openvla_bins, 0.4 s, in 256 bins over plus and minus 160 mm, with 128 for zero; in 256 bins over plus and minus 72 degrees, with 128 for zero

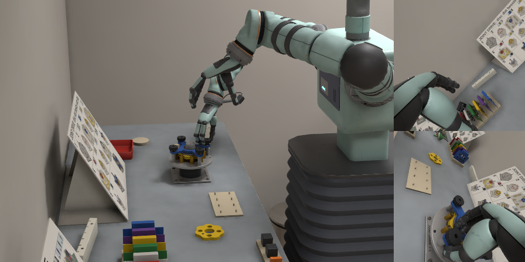R 32 28 2119, 1 94 35, -60 28 -75, 33, tips 13 16 104, 18 62 106, 3 62 105. L 42 -68 1533, 0 94 34, 99 -3 11, 81, tips 13 10 103, 18 -89 104, 3 -90 105. Base. Camera 859, 0 -94 -34

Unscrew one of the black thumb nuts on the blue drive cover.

128 128 127 128 191 151 106 128 128 128 128 128 128 128 128 128 128 128 128 128 128 128 255 128 128 128 128 128 128 128 128 128 128 128 128
